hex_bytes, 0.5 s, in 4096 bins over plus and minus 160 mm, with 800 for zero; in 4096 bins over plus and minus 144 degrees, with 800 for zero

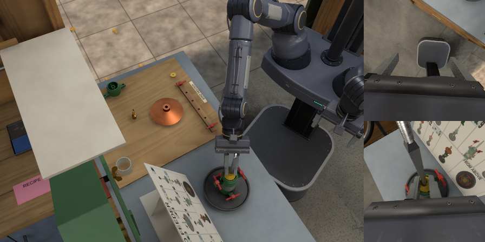R 166 1143 503, -1 74 -67, -100 1 2, 18. L 475 1005 572, 0 100 0, -78 0 62, 110. Base. Camera 1306, 0 85 52, 100 0 0

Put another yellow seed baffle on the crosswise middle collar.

7D58048397FD7FE7FCB67800800800800800800000800800800
